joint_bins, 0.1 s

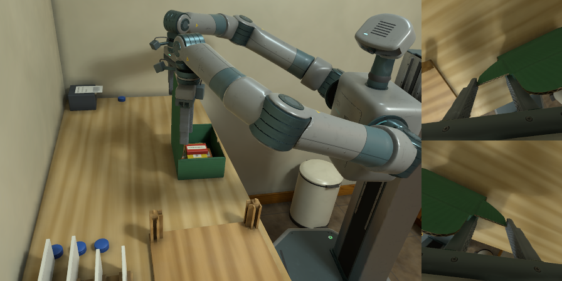R joints 113 29 -96 76 -72 100 -157, 684 -199 190, 0 0 -100, 41 -91 0, 61. L joints 111 21 -91 81 108 -100 52, 646 92 191, 0 1 -100, -17 -99 -1, 62. Torso joints 521. Base. Camera 662 1001 711, -8 -86 -51, -100 6 7

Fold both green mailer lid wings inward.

129 129 128 135 130 127 141 115 129 126 127 131 129 129 141 115 128 128 128 128
